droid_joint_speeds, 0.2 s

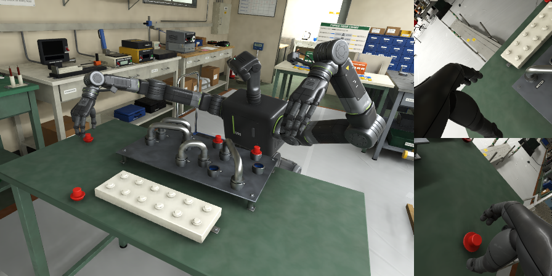R joints 124 45 -93 38 113 -74 -38, 704 -435 903, 0 0 -100, 86 50 0, 74, tips 15 2 124, 24 91 125, 6 92 125, -10 40 66, -21 39 59. L joints 155 59 -81 88 95 -108 30, 473 355 1135, 0 0 -100, -100 0 0, 96, tips 15 12 123, 21 -106 124, 4 -106 125, -13 -107 122, -28 -104 102. Torso joints 103. Base. Camera 1194 625 1411, -70 -57 -43, -66 75 8

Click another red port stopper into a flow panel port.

[-0.11, 0.07, 0.02, 0.13, -0.01, 0.12, 0.02, 0.31, -0.001, 0.033, 0.000, 0.000, -0.035, 0.000, 0.000, -0.028, 0.000, 0.000, 0.000, 0.000, 0.000, 0.000, 0.000, 0.00, 0.00, 0.00, 0.00, 0.00, 0.00, 0.00, 0.00, 0.000, 0.000, 0.000, 0.000, 0.000, 0.000, 0.000, 0.000, 0.000, 0.000, 0.000, 0.000, 0.000, 0.000, 0.000, 0.000, 0.000, 0.000, 0.00]
